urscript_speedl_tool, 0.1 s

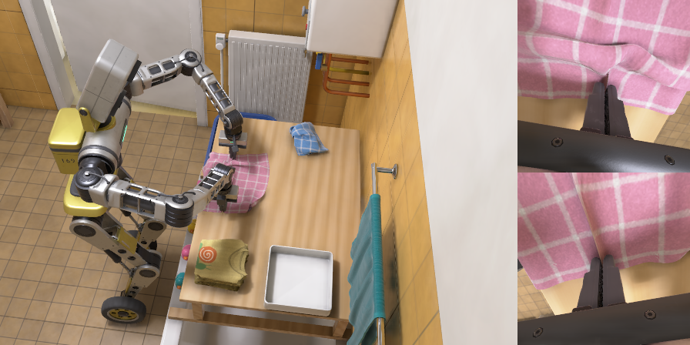R -70 1647 1141, 0 100 0, 99 0 -11, 2. L -40 1647 1405, 0 100 0, -99 0 11, 2. Base. Camera 2484, 3 78 62, 100 -4 0

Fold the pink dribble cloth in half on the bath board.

speedl(in_tool([-0.009, 0.010, -0.090, 0.00, 0.00, 0.00]), a=5) # right
rq_move(255) # right
speedl(in_tool([-0.019, -0.007, -0.101, 0.00, 0.00, 0.00]), a=5) # left
rq_move(255) # left
set_base([0.000, 0.000, 0.00])
